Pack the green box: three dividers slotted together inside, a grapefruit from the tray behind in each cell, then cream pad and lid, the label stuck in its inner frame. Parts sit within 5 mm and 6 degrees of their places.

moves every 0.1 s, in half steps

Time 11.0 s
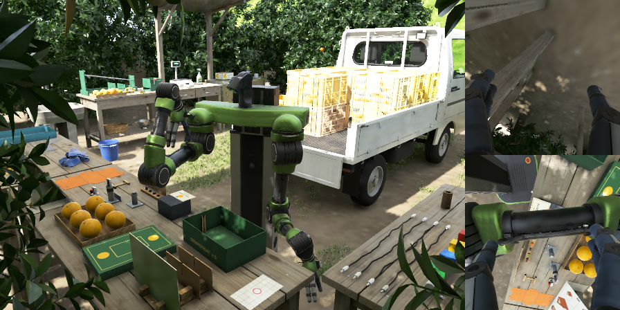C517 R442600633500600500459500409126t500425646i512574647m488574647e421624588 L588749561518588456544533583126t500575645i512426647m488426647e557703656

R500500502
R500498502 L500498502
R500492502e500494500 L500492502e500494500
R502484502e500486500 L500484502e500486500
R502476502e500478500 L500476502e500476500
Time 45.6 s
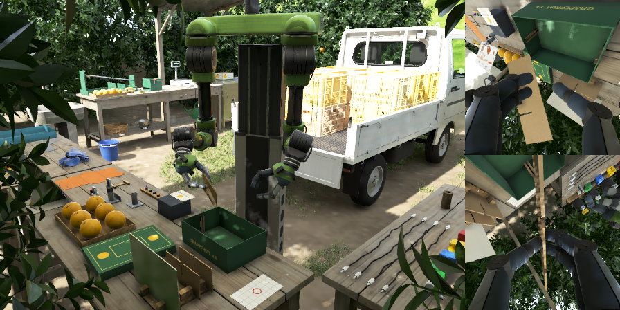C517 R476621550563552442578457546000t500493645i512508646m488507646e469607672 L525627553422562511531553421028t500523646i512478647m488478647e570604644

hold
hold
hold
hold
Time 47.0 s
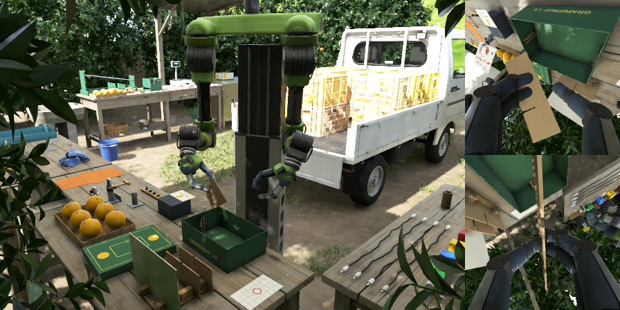C517 R479624552560562449579462548000t500493645i512507646m488507646e468607671 L526628553422562510532553421028t500523646i512478647m488478647e570604645

R532536514516482532500
R538540516522476542500
R540540516526470550500
R540542516528468554500 L502500502
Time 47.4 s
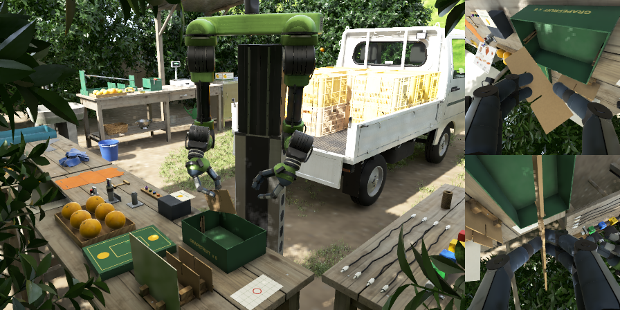C517 R484631554550578463580474554000t500493645i512507646m488507646e467608667 L526628553422562510532553421028t500523646i512478647m488478647e570604645

R536544514526468552500
R532548512524472548500
R522548510520478538500
R514544508514484528500
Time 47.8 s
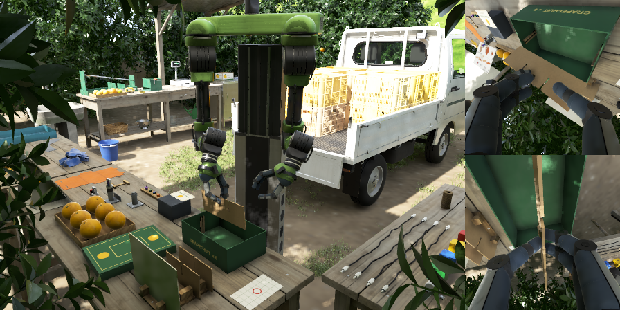C517 R489639556530594483575488565000t500493645i512507646m488507646e468608659 L526628553422562510532553421028t500523646i512478647m488478647e570604645

R506530504
R504514502504496506500
R500504502
hold
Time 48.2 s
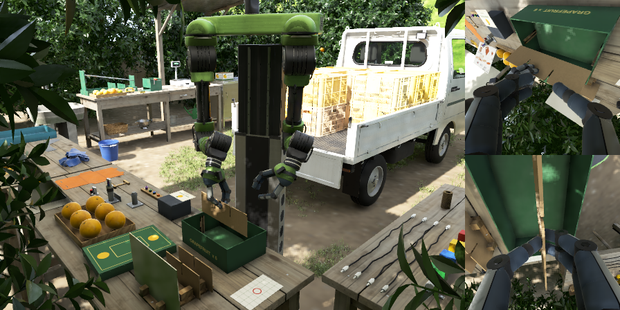C517 R490643557525596487573490567000t500493645i512507646m488507646e468608657 L526628553422562510532553421028t500523646i512478647m488478647e570604645

hold
hold
R500494502504498504500
R500492502506498506500
R502498500508498506500
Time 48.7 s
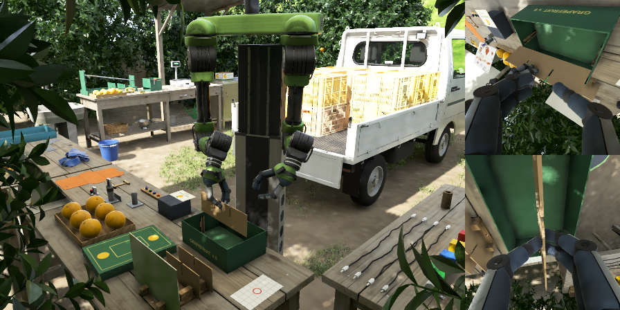C517 R490643557523597489573490567000t500493645i512507646m488507646e469608656 L526628553422562510532553421028t500523646i512478647m488478647e570604645

R502508502506498504500
R502516500
R502520500
R502520500
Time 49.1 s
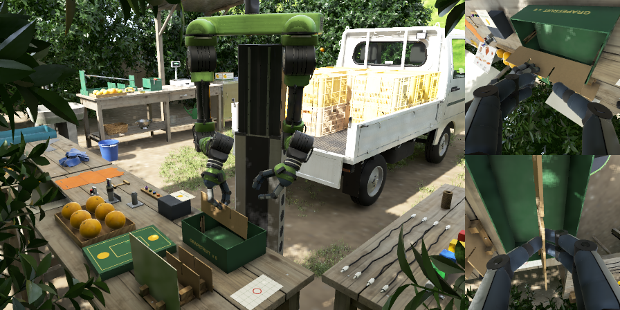C517 R490645557522597492573489568000t500493645i512507646m488507646e469607654 L526628553422562510532553421028t500523646i512478647m488478647e570604645

R502520500498500500500
R500522504496500498500
R498526506494500496500
R496528508494500496500
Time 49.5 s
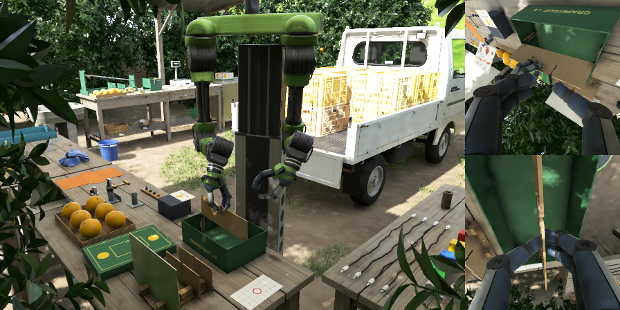C517 R490648556522597491573490568000t500493645i512507646m488507646e469608656 L526628553422562510532553421028t500523646i512478647m488478647e570604645

R496532508494500496500
R496538506
R498548504
R498556504
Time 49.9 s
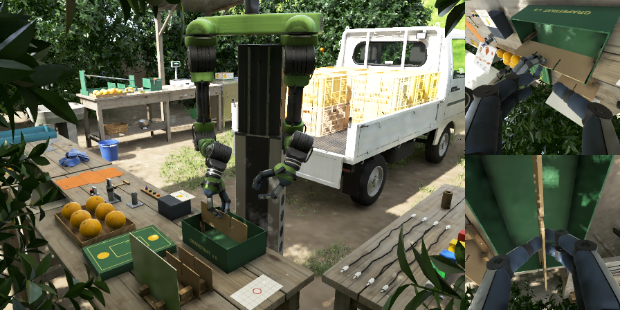C517 R490655557524596488572490568000t500493645i512507646m488507646e468608659 L526628553422562510532553421028t500523646i512478647m488478647e570604645

R500560504
R500560502
R500556502
R500544502
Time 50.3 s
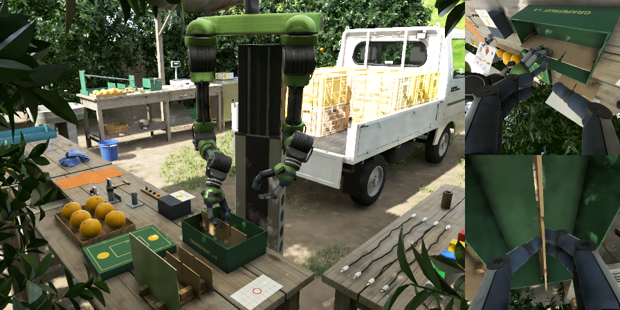C517 R490664557524596488572490568000t500493645i512507646m488507646e468608659 L526628553422562510532553421028t500523646i512478647m488478647e570604645

R500532502
R500518502
hold
hold
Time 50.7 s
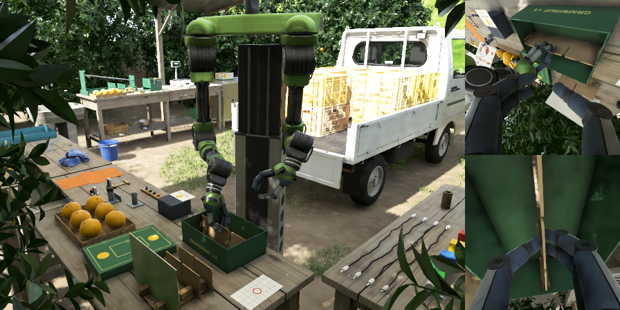C517 R490670557524596488573490568000t500493645i512507646m488507646e468608659 L526628553422562510532553421028t500523646i512478647m488478647e570604645

hold
Rt500514493i500488494m500487494
Rt500505498i500496498m500495498
Rt500499500i500501500m500501500
Rt500498500i500502500m500502500
Rt500497500i500503500m500503500
Rt500496500i500504500m500504500
Rt500488500i500511500m500512500
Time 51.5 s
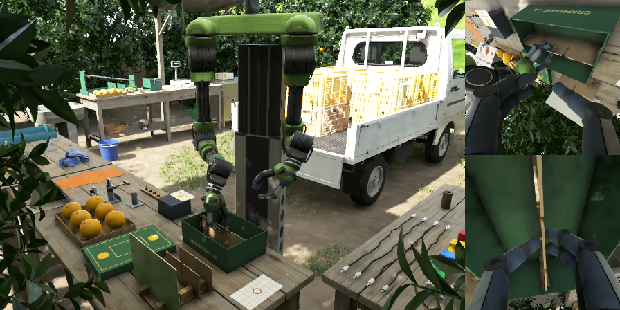C517 R490670557524596488573490568007t500488645i512512647m488512647e468608659 L526628553422562510532553421028t500523646i512478647m488478647e570604645

Rt500487500i500512500m500512500
hold
hold
Rm500502500
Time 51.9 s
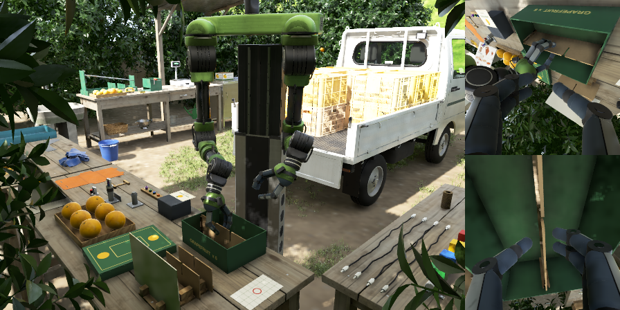C517 R490670557524596488573490568029t500476645i512523647m488522647e468608659 L526628553422562510532553421028t500523646i512478647m488478647e570604645

hold
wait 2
R500496502
R500476502
R500450502
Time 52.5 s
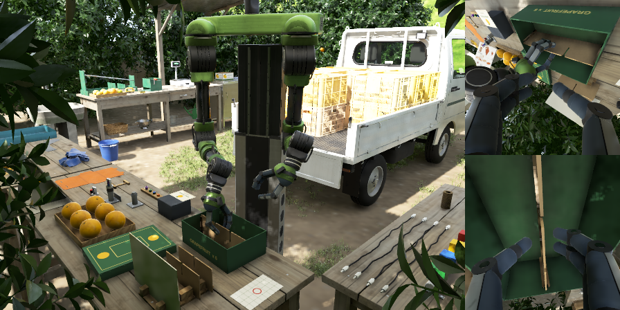C517 R490669557524596488573490568030t500476645i512523647m488523647e468608659 L526628553422562510532553421028t500523646i512478647m488478647e570604645

R496428496498500498500
R488418486496500496500
R468422456494500494500
R446432422492500492500
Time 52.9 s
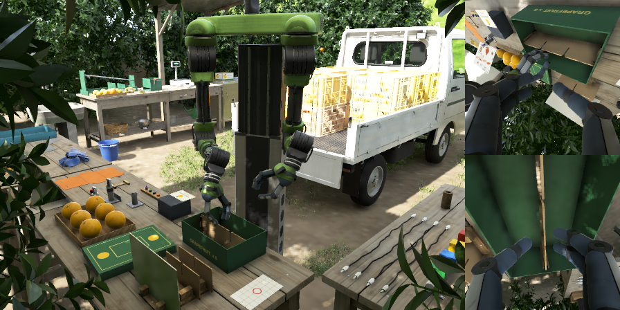C517 R488657555526596486572490568030t500476645i512523647m488523647e468608658 L526628553422562510532553421028t500523646i512478647m488478647e570604645

R426450392490500490500
R414466376488498490500
R407482368486498490500
R405494366486500490500
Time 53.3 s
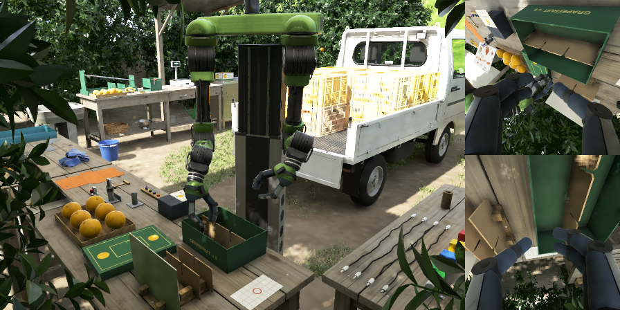C517 R475650535532593481571490570030t500476645i512523647m488523647e468606644 L526628553422562510532553421028t500523646i512478647m488478647e570604645

R405506366486500490500
R407518370486500490500
R414534378486500490500
R422546392486502490500
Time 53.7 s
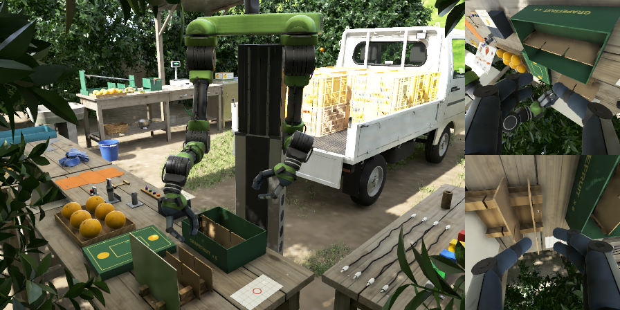C517 R462652516537590476570490570030t500476645i512523647m488523647e462600625 L526628553422562510532553421028t500523646i512478647m488478647e570604645

R444552422488502492500
R464550452
R484536480
hold
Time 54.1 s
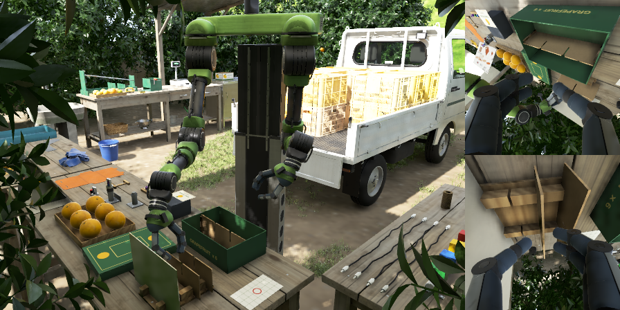C517 R453660502541587471570491571030t500476645i512523647m488523647e458594614 L526628553422562510532553421028t500523646i512478647m488478647e570603645

R500506502498500500500
hold
hold
hold
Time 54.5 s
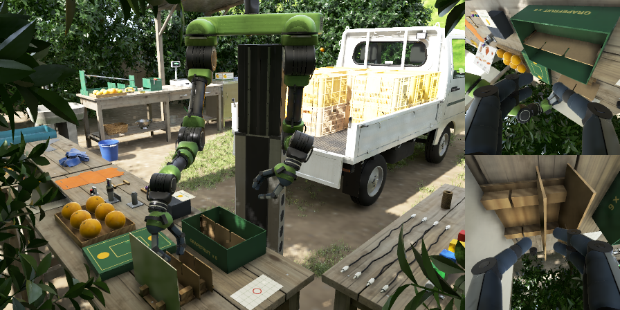C517 R452661502541586470570491571030t500476645i512523647m488523647e458594614 L526628553422562510532553421028t500523646i512478647m488478647e570603645

R502520504t500504500i500495500m500494500 L498490480504496506500t500502500i500498500m500498500
R504538506 L496482458508490514500
R506550508t500504500i500495500m500494500 L494472430516480526500t500501500i500498500
R506544506t500504500i500495500m500494500 L496468416520470536500
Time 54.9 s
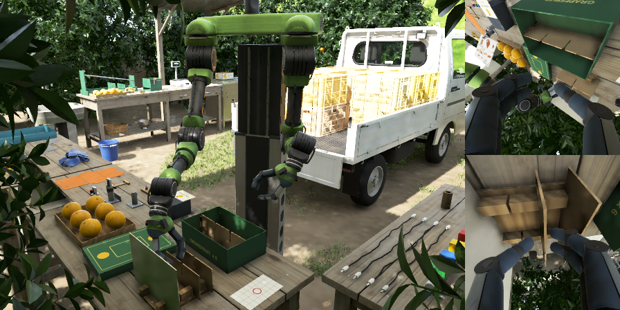C517 R453665502541586470570491571022t500479645i512519647m488518647e458594613 L525626549419558509532556423031t500525646i512477647m488477647e569605639

R504528504t500504500i500495500m500494500 L500466408526464544500
R502514504t500504501i500495500m500494500 L502466410528460548500
Rt500504501i500495500m500494500 L502466416528460550500
Rt500505500i500495500m500494500 L502468422528458550500
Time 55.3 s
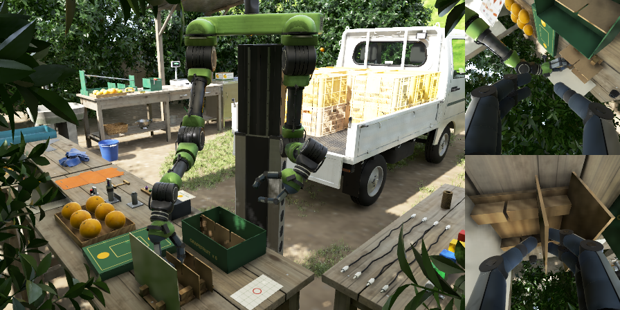C517 R453670502541586470570491571010t500484646i512513647m488511647e458593613 L525620532406533497528576442032t500525646i512476647m488476647e567607628

Rt500506500i500495500m500494500 L498470426528458550500
Rt500506500i500495500m500495500 L494474428528458550500
Rt500506500i500495500 L488476432528458550500
R500494502t500504498i500497499m500495498 L482476434528458550500
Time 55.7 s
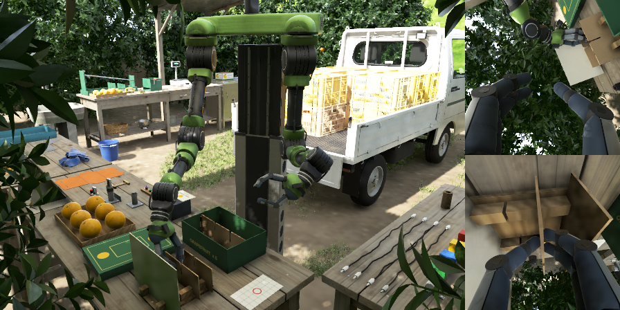C517 R453670503541586470570491571000t500490646i512508647m488507648e458593613 L524615519403507477516591461032t500525646i512476647m488476647e567608624

R500474502t500511494i500492496m500489494 L474478440526462548500
R500450502t500518490i500487493m500483491 L464480448524466544500
R500428502t500520489i500486493m500482491 L460486462518472534500
R502414504500500496500i500486493m500482491 L460490474514480524500
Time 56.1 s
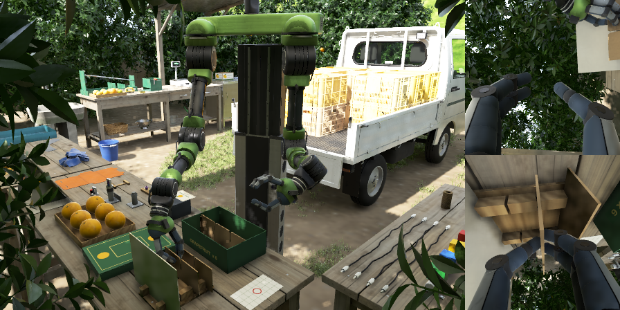C517 R453664503541586470570491571000t500491645i512506646m488505647e458594615 L519611508411487457498597476032t500525646i512476647m488476647e568608623

R504398506506502486500 L472494488508488514500
R508384506512504472500 L484496496
R518378508520508454500
R528386514526510440500 L498500502
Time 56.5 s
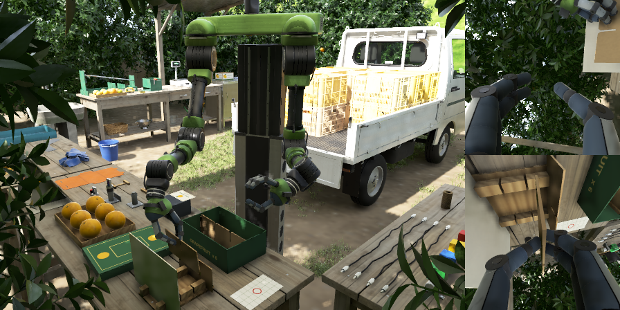C517 R454649503548583472570482569000t500492645i512506646m488505647e457594615 L515611506414483452493598479032t500525646i512476647m488476647e568608623

R536404518532510430500
R540422522534510426500
R546440524534510426500
R548450526532512426500
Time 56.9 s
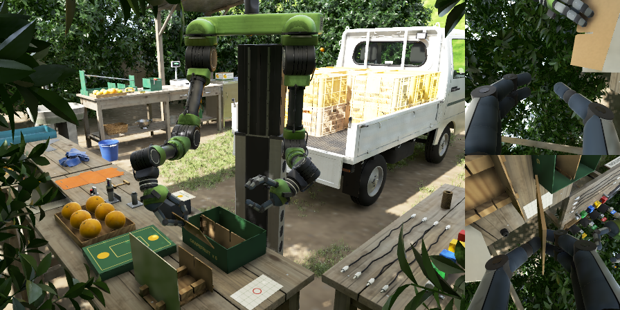C517 R462632506578560482558441556000t500492645i512506646m488505647e452590610 L515611506414483452493598479032t500525646i512476647m488476647e568608623

R552458526532512426500
R554462528532512426500
R560466530534512426500
R562464532532510426500
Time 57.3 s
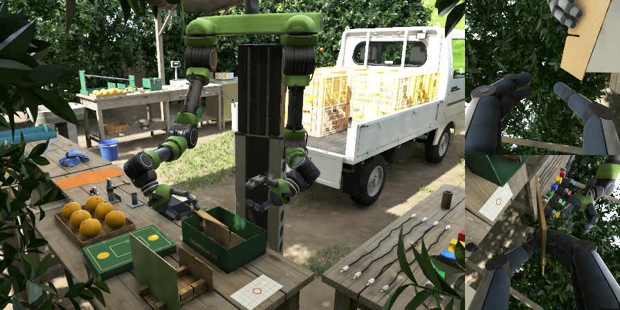C517 R471625511595526484530413540000t500492645i512506646m488505647e450589609 L515611506414484452493598479032t500525646i512476647m488476647e568608623

R566460534532510430500
R568454534528510434500
R562454532524508448500
R550456526516506462500
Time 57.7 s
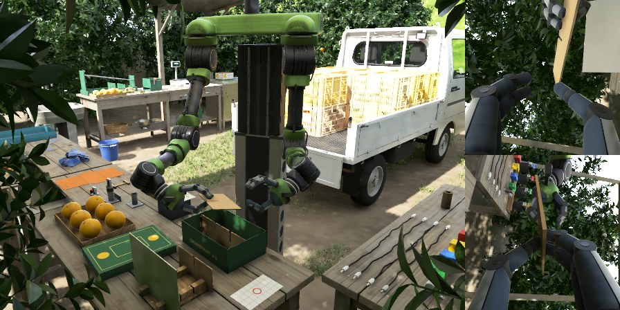C517 R481618515598495480500403524000t500492645i512506646m488505647e452593613 L515611506414484452493598479032t500525646i512476647m488476647e568608623

R530468518508502478500
hold
R504494504
hold
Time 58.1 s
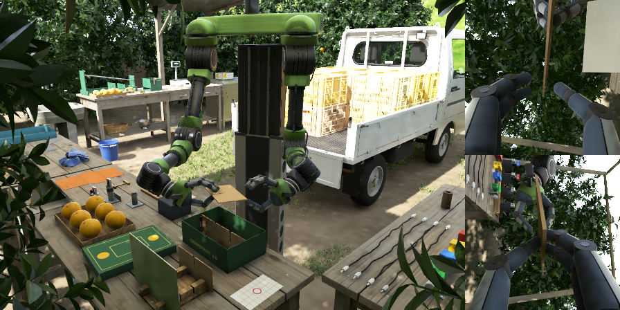C517 R486613518596483478488403519000t500492645i512506646m488505647e454594616 L515611506414483452493598479032t500525646i512476647m488476647e568608623

R500498502500500500500
hold
hold
L480498494502498498500t500495500i500505500m500505500
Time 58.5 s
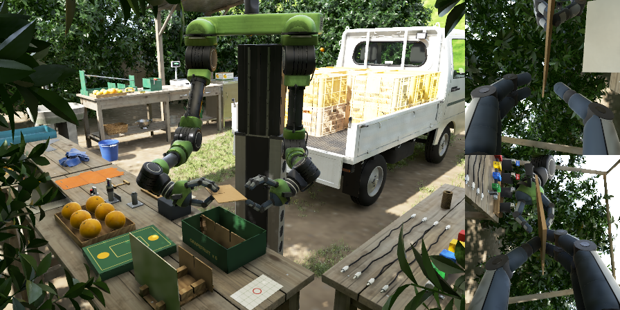C517 R486613517596483478487403519000t500492645i512506646m488505647e454594616 L515611506414484452493598479032t500525646i512476647m488476647e568608623

L460498486504496496500
R500500502 L448496480504496496500t500495500i500505500m500505500
L452498482504496496500t500495500i500505500m500505500
L468498488t500495500i500505500m500505500
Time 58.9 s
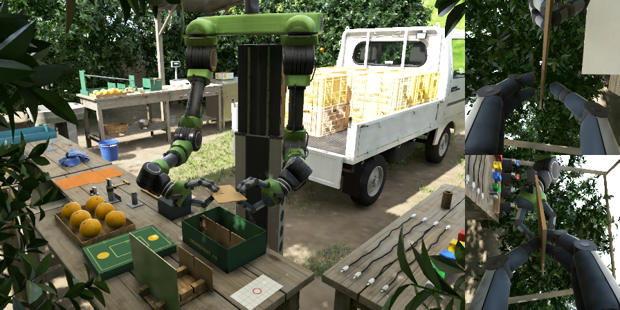C517 R486613517596483478487403519000t500492645i512506646m488505647e454594616 L507611503415487450496598481018t500518646i512483647m488483647e568608620

Lt500495500i500505500m500505500
L496496502500498500500t500495500i500505500m500505500
Lt500495500i500505500m500505500
L502498504t500495500i500505500m500505500
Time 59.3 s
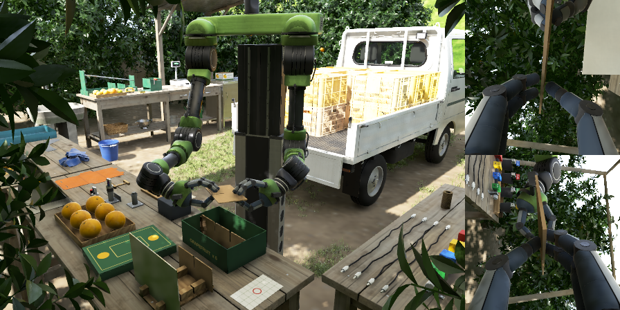C517 R486613517596483478488403519000t500492645i512506646m488505647e454594616 L506610503415487449496598482007t500512646i512488647m488488647e568608620

Lt500495500i500505500m500505500
Lt500495500i500505500m500505500
Lt500495500i500505500m500505500
Lt500493496i500506497m500506497
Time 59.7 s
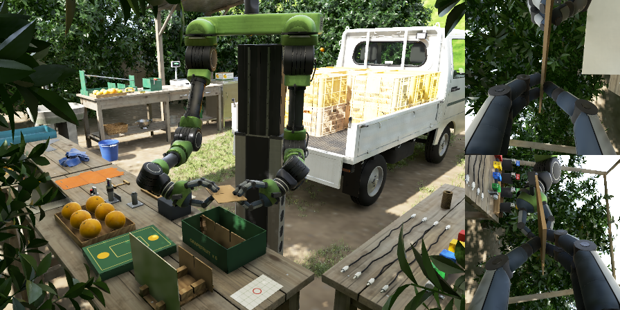C517 R486613517596483478488403519000t500492645i512506646m488505647e454594616 L506611502415487449496598482000t500509647i512492648m488492648e568608620

Lt500485492i500511494m500511494
Lt500480487i500516491m500516491
Rm500481490 Lt500481489i500515492m500515492
Lt500481489i500516492m500516492
Lt500481490
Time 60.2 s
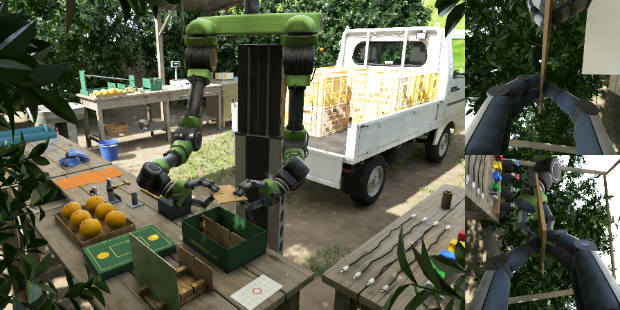C517 R486613517596483478487403519000t500491645i512507646m488506647e454594616 L506611502415487449496598482000t500507644i512493646m488493646e568608620

Rt500510496i500493497m500490496
Rt500501500i500499500m500499500
Rt500499500i500501500m500501500
Rt500498500i500502500m500503500
Rt500497499i500504499m500504499
Rt500492499i500508499m500510499
Rt500486500i500514500m500515500
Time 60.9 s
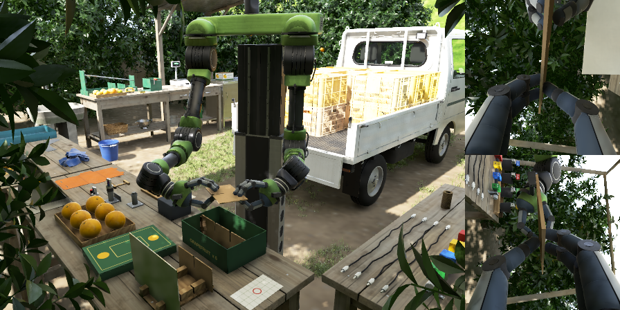C517 R486613517596483478488403519007t500486645i512511646m488511647e454594616 L506611503415487449496598482000t500507644i512493646m488493646e568608620

Rt500490501
hold
hold
Rt500499500
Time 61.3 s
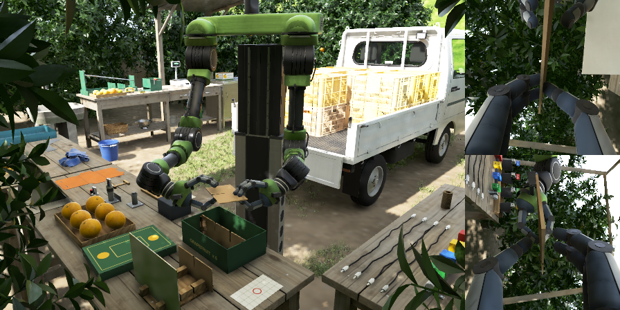C517 R486613517596483478488403519029t500476646i512523646m488523647e454594616 L506611503415487449496598482000t500507644i512493646m488493646e568608620

hold
R488498500
R466498492
R442498488498500504500
R424498488496500512500
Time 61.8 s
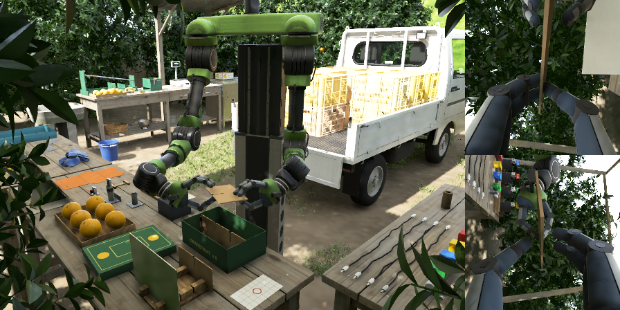C517 R482613516596484478488403519030t500476646i512523646m488523647e452593614 L507611503415487449496598482000t500507644i512493646m488493646e568608620

R418500510490500526500 L496506510500502496500
R418502542482498542500 L490516526498508486500
R426506578476498556500 L484526544494514472500
R436508608472496564500 L480532558490522458500
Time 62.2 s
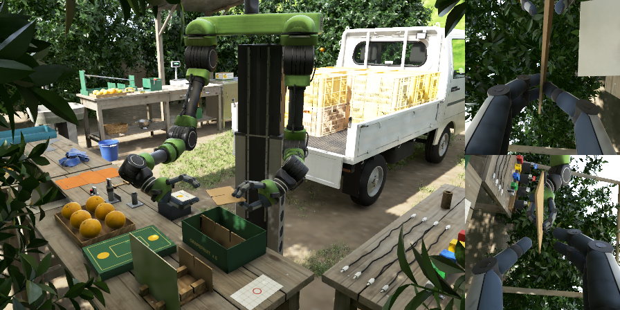C517 R470614519598497479503403525030t500476646i512523646m488523647e448594617 L505612504413490451500598481000t500507644i512493646m488493646e568608621

R447508630472496568500 L478534564488526448500
R453510644470496570500 L478534564486530440500
R457512652472496568500 L478532560486532438500
R459514656472496566500 L478530556486532436500
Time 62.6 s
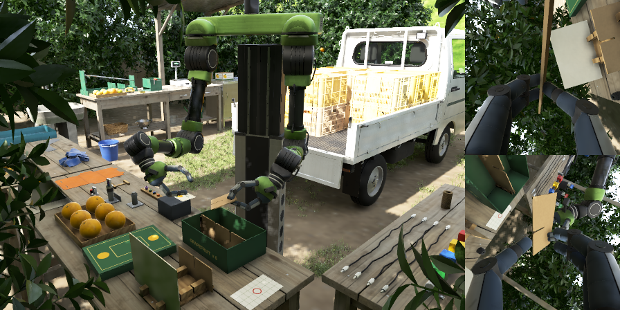C517 R459617542591536477542420542030t500476646i512523646m488523647e454604637 L501620516408518466528591471000t500507644i512493646m488493646e569608623

R461514654476496560500 L478526554488532436500
R463514646478496552500 L478526552486532436500
R466514626484496540500 L478524552486532436500
R470512598488498526500 L478526550486532436500
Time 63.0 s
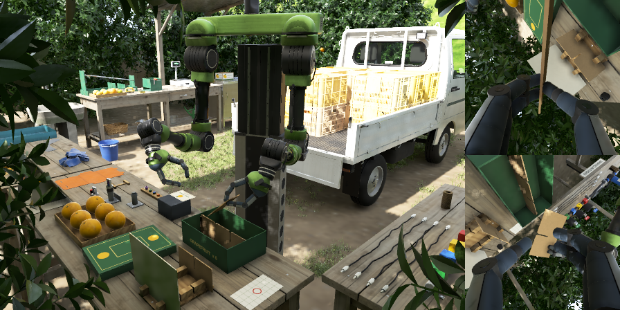C517 R453620564577557473562441551030t500476646i512523646m488523647e465608659 L498624524413545479550576459000t500507644i512493646m488493646e569608620

R480508564494498516500 L478526546486532436500
R488504532 L478530544488532434500
L480532542486532434500
R500500504 L480536542486532434500
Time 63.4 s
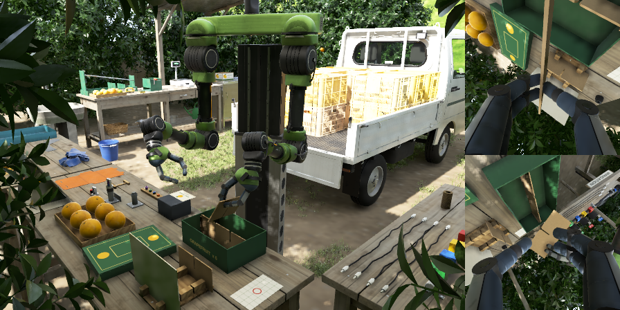C517 R449621574572563471567449554030t500476646i512523646m488523647e469608664 L494631533436576489566547441000t500507644i512493646m488493646e566608615

L482540540486532438500
L484544536488530442500
L486546530490526452500
L490546520492520462500
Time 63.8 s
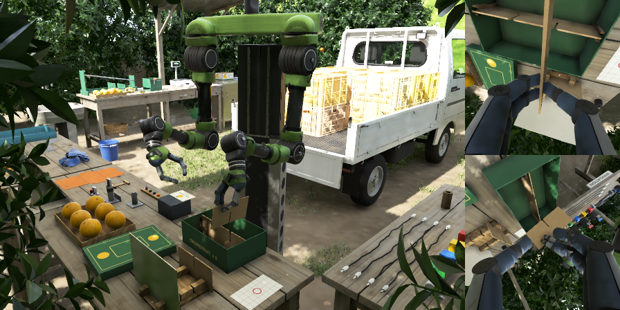C517 R449621574572563471567449554030t500476646i512523646m488523647e469608665 L492638539464593492566519427000t500507644i512493646m488493646e562607612

L494536512496512474500
L498522504498506486500
L502508502
hold
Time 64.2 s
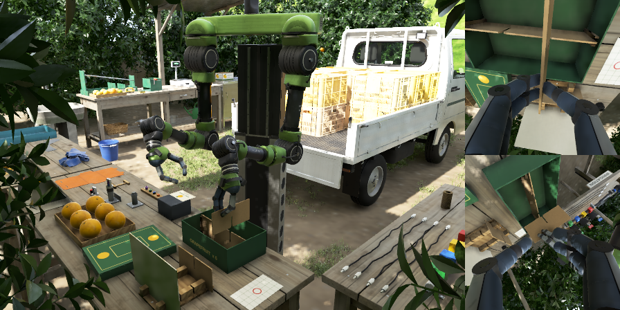C517 R449621574572563471567449554030t500476646i512523646m488523647e469608665 L491643540474596492563510423000t500507644i512493646m488493646e560607611

hold
hold
hold
L498502502500506500500t500482491
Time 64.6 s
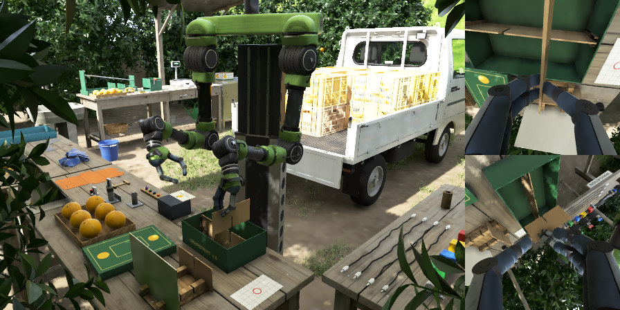C517 R449621574572563471567449554030t500476646i512523646m488523647e469608665 L491643540474596492563510423000t500507644i512493646m488493646e560607611

L496502504500512500500
L496504506500516500500
L496504506500516502500
L496504506500516502500
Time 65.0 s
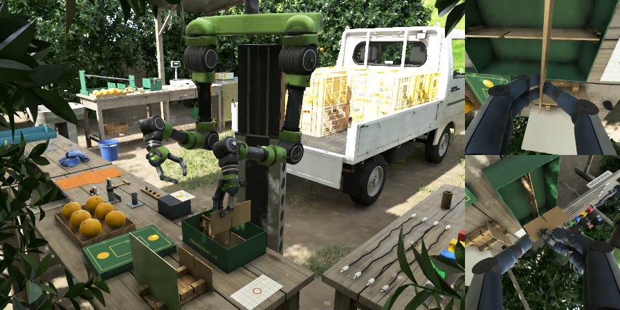C517 R449621574572563471567449554030t500476646i512523646m488523647e469608665 L490644540473596494557510418000t500507645i512493646m488493646e561607611

L494504506500516500500
L494502506500518500500
L494504506500516500500
L496510504500512500500
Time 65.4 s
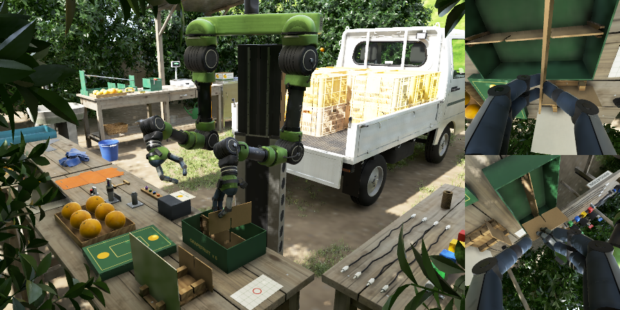C517 R449621574572563471567449554030t500476646i512523646m488523647e469608665 L489645541473596497549511413000t500507645i512493646m488493646e561607612

L498516504
L502518502
L502516500500496502500
L504514498500490502500
